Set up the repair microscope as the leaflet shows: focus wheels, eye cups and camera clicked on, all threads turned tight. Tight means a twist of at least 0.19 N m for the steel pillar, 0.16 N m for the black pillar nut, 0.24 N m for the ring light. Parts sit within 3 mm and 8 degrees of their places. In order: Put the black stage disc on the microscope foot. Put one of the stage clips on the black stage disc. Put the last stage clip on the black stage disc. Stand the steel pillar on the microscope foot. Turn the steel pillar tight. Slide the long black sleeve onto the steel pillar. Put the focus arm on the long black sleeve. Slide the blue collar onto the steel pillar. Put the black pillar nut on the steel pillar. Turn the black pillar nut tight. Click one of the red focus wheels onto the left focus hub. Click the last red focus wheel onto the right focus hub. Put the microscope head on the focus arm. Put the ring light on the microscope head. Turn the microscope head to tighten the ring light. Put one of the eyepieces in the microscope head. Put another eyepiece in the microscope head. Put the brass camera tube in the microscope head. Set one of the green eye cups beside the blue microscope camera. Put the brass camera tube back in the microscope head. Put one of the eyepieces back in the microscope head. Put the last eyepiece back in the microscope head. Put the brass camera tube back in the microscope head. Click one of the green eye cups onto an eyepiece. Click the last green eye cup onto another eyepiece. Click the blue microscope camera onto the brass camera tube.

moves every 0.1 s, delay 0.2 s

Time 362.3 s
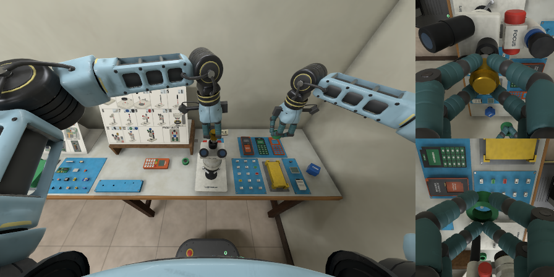C551 R572601343500600500499500400010t521486631i519512630m481504630r481490629e613543278 L508588331512599497506502600003t519509630i519490630m481488630r481511630e430532301 E500550

hold
L500500499500500501500i501509496m501510496r501489495
L499501499501500502500
L498503500501500503500
L498506500501500504500
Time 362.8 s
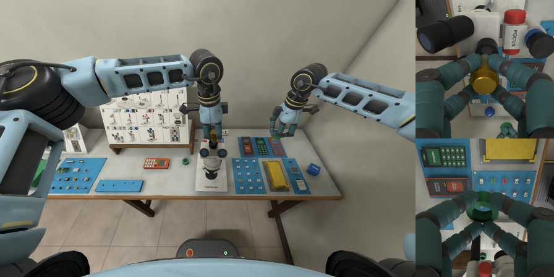C551 R572601343500600500499500400010t521486631i519512630m481504630r481490629e613543278 L508588331512599498506502600003t519509630i519490630m481488630r481511630e430533302 E500550

L498508499
L499509499501500502500
L499508499
L499505499
L499503499
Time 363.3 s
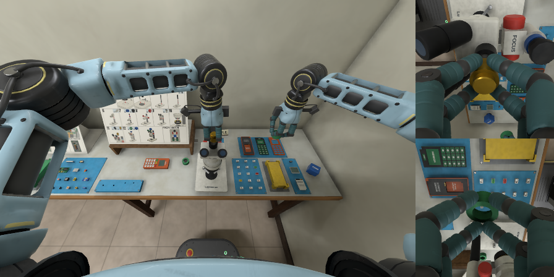C551 R572601343500600500499500400010t521486631i519512630m481504630r481490629e613543278 L508591331508600499506500600003t519509630i519490630m481488630r481511630e432533302 E500550

hold
hold
hold
hold
hold
L498499498
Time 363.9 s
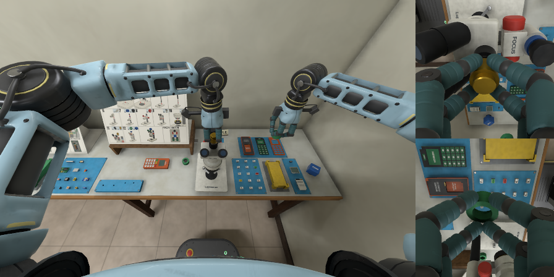C551 R572601343500600500499500400010t521486631i519512630m481504630r481490629e613543278 L508593331508600499506500600003t519509630i519490630m481488630r481511630e433534302 E500550

hold
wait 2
L499501499
L499504499
L499507499
L498508499
